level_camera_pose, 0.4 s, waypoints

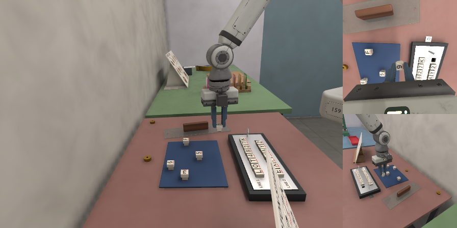R 137 297 628, -1 100 0, 100 1 3, 20. Base. Camera 397, -3 37 93, 100 9 0
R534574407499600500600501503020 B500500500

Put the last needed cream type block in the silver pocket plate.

R560576404500600500600500493000
